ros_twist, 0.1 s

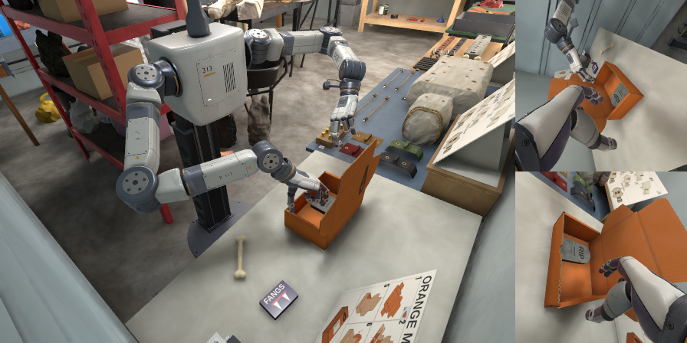R 554 -49 908, 21 -8 -97, 48 88 3, 79, tips 15 0 125, 23 94 126, 6 94 125, -10 40 66, -21 39 59. L 494 234 982, 42 2 -91, -4 100 0, 81, tips 15 1 125, 24 -94 126, 6 -95 125, -10 -40 66, -21 -39 59. Base. Camera 901 -546 1555, -57 51 -65, 70 72 -5

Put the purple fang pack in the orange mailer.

right_twist: {linear: {x: -0.007, y: -0.158, z: 0.000}, angular: {x: 0.08, y: 0.10, z: -0.68}}
right_gripper: {position: 0.079}
right_thumb: {thumb_x: 0.000, thumb_y: 0.000, thumb_z: 0.000}
right_index: {index_x: 0.000, index_y: 0.000, index_z: 0.000}
right_middle: {middle_x: 0.000, middle_y: 0.000, middle_z: 0.000}
right_ring: {ring_x: 0.000, ring_y: 0.000, ring_z: 0.000}
right_little: {little_x: 0.000, little_y: 0.000, little_z: 0.000}
left_twist: {linear: {x: 0.000, y: 0.000, z: 0.000}, angular: {x: 0.00, y: 0.00, z: 0.00}}
left_gripper: {position: 0.081}
left_thumb: {thumb_x: 0.000, thumb_y: 0.000, thumb_z: 0.000}
left_index: {index_x: 0.000, index_y: 0.000, index_z: 0.000}
left_middle: {middle_x: 0.000, middle_y: 0.000, middle_z: 0.000}
left_ring: {ring_x: 0.000, ring_y: 0.000, ring_z: 0.000}
left_little: {little_x: 0.000, little_y: 0.000, little_z: 0.000}
cmd_vel: {linear: {x: 0.000, y: 0.000}, angular: {z: 0.00}}
